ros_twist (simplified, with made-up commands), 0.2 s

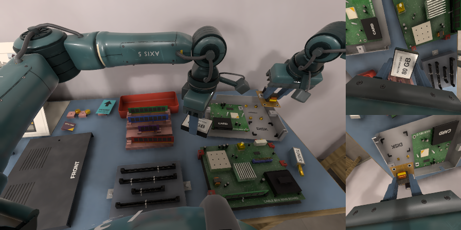R 588 -198 129, 39 6 -92, -12 99 1, 29. L 425 24 112, 0 -1 -100, -97 23 0, 55. Base. Camera 110 19 436, 70 17 -69, 23 -97 0

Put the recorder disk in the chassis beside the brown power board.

right_twist: {linear: {x: 0.140, y: 0.052, z: -0.112}, angular: {x: 0.01, y: 0.01, z: 0.10}}
right_gripper: {position: 0.019}
left_twist: {linear: {x: 0.000, y: 0.000, z: 0.000}, angular: {x: 0.00, y: 0.00, z: 0.00}}
left_gripper: {position: 0.045}
cmd_vel: {linear: {x: 0.000, y: 0.000}, angular: {z: 0.00}}
